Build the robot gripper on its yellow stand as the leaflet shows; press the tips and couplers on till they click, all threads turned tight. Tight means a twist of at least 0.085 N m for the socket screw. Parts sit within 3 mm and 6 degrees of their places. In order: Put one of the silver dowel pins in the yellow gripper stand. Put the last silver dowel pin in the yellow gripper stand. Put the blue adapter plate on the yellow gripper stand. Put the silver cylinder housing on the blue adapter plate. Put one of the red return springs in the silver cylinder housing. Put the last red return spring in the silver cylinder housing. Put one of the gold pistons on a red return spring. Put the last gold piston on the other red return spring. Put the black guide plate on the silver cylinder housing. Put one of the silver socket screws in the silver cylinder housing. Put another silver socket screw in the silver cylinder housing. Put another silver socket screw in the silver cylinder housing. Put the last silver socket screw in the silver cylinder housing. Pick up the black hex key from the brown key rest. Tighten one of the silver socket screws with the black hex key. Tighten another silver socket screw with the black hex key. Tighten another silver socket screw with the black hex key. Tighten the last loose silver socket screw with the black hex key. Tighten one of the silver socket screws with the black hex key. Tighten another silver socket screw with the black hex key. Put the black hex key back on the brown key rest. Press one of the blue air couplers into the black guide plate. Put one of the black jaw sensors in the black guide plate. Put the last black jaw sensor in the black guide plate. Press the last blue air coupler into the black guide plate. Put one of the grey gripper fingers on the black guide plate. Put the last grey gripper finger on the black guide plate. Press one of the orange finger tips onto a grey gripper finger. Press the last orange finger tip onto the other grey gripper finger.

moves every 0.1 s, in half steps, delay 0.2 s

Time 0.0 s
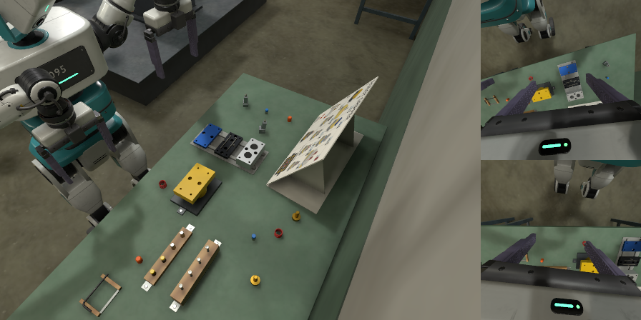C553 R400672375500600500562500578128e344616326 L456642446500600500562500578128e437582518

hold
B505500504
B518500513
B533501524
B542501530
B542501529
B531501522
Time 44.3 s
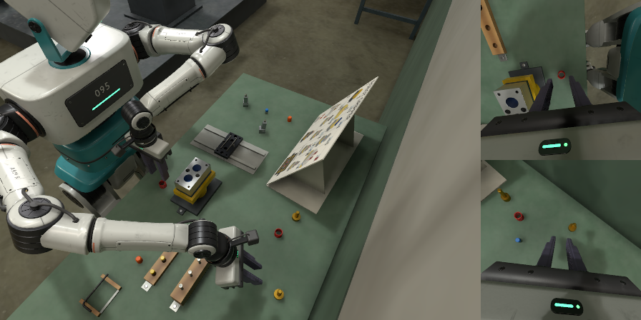C553 R515710312547588499499500400028e410633312 L436710391501600500414500551042e489622440

hold
L500500500500500500497
hold
hold
hold
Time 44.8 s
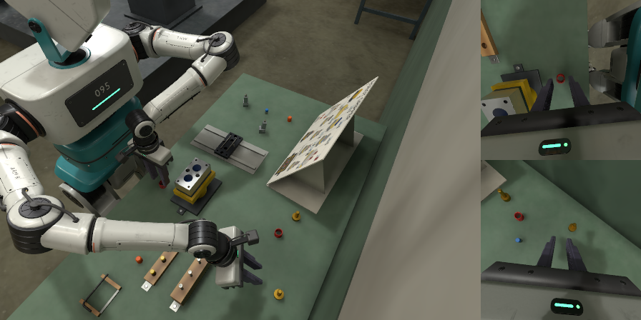C553 R515710312547588499499500400028e410633312 L436716391500600499414500551039e489626439

L503510501
L503522501
L502528499
L500524500
L500514500
hold
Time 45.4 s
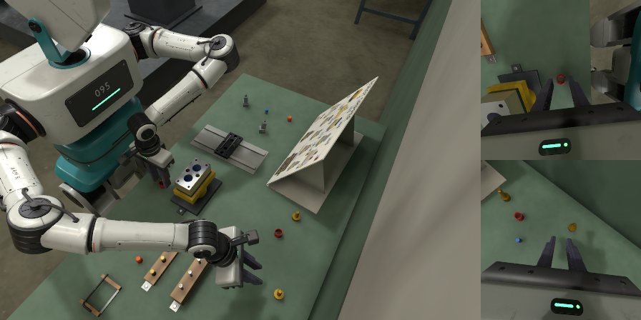C553 R515710312547588499499500400028e410633312 L436720391500600500414500551039e489628439

L500500500
L500500500500500500475
hold
hold
hold
hold
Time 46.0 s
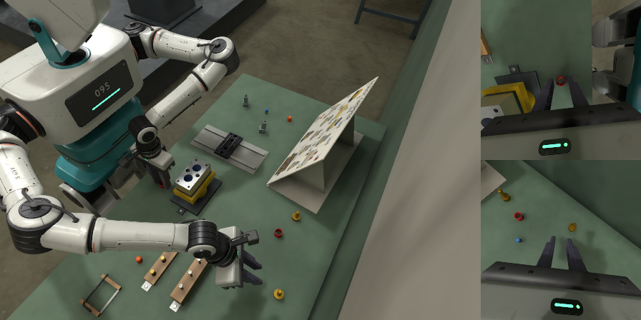C553 R515710312547588499499500400028e410633312 L436722391500600500414500551025e490629438

hold
L500476500
L502448499
L509422500
L516406501
L529402500e502446537
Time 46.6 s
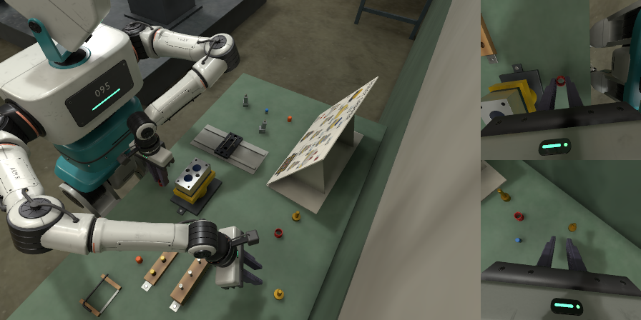C553 R515710312547588499499500400028e410633312 L437717391500600499414501551023e490626440

L546408499e502452543
R500500500 L567424498
L586444496
L598464497502500499500
L598484497
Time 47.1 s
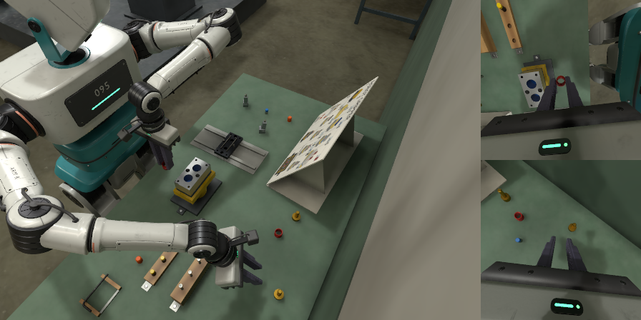C553 R515710312547588499499500400028e410632312 L447692391500600499414500551023e491614452

L573510497
L545526497
L519522498
hold
hold
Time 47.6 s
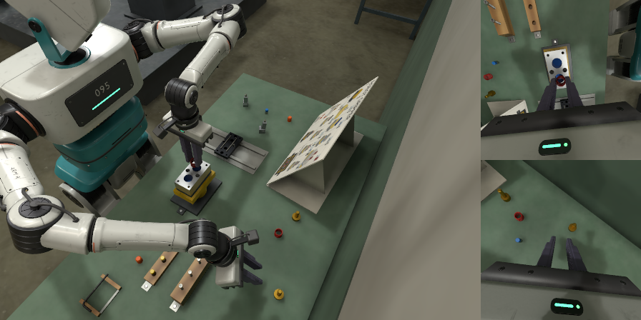C553 R515710312547588499499500400028e410632312 L468690390500600500414500551023e494617460

hold
hold
L498504501
L498508501
L498510501
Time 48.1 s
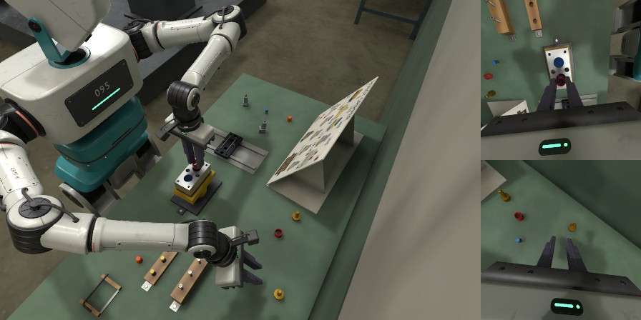C553 R515710312547588499499500400028e410632312 L469691390500600500414500551023e495618460

L500510500
L500510500498500501500
L500510500
L500508500
L500508500
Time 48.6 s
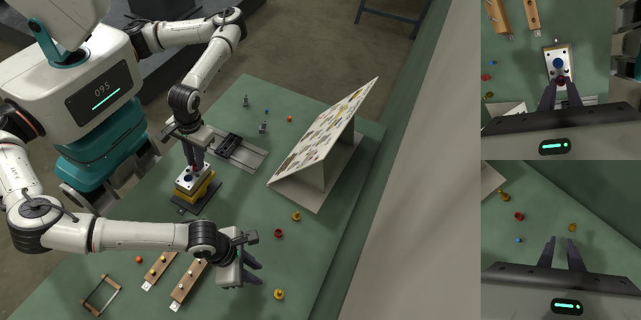C553 R515710312547588499499500400028e410632312 L468694390500600499414500551023e495619461

L500510500
L500510500
hold
hold
hold
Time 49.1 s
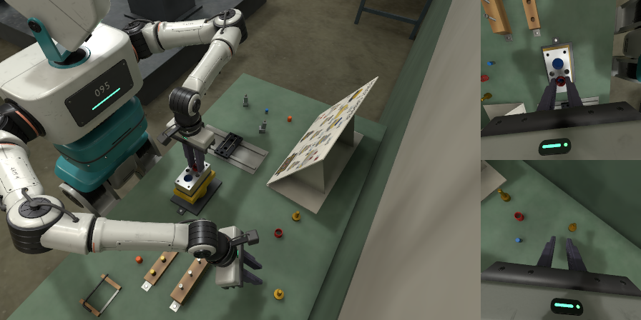C553 R515710312547588499499500400028e410632312 L468696390500600499414500551023e495620461

L500500500500500500510
L500500500500500500508
hold
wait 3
L505488497500498500500
L512466492499494498500
